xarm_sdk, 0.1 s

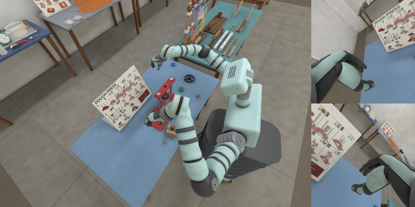R 702 -164 261, 0 0 -100, 95 -32 0, 34, tips 13 16 105, 18 63 105, 4 62 105. L 499 308 383, 0 0 -100, -93 -37 0, 33, tips 12 -17 104, 17 -62 105, 4 -62 105. Base. Camera 351 579 1019, 25 -49 -83, -92 -39 -5
right.set_servo_cartesian([702.3, -164.2, 260.7, 180.0, -0.1, 71.5])
right.set_gripper_position(357)
right.move_thumb(12.6, 16.0, 104.7)
right.move_index(17.6, 62.5, 105.3)
right.move_middle(3.6, 62.5, 105.1)
left.set_servo_cartesian([498.8, 308.3, 382.7, -179.8, 0.0, -68.1])
left.set_gripper_position(349)
left.move_thumb(12.2, -16.6, 104.3)
left.move_index(17.4, -62.4, 105.3)
left.move_middle(3.5, -62.3, 105.1)
base.move(0.0, 0.0, 0.0)

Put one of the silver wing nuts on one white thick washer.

right.set_servo_cartesian([701.7, -163.2, 261.3, 179.9, 0.0, 71.5])
right.move_thumb(12.5, 16.1, 104.7)
right.move_index(17.7, 62.2, 105.3)
right.move_middle(3.7, 62.4, 105.8)
left.set_servo_cartesian([498.2, 309.4, 382.7, -179.9, -0.1, -68.0])
left.set_gripper_position(351)
left.move_thumb(12.4, -16.5, 104.4)
left.move_index(17.4, -62.6, 105.4)
left.move_middle(3.6, -63.1, 104.9)
base.move(13.6, -53.5, -0.1)
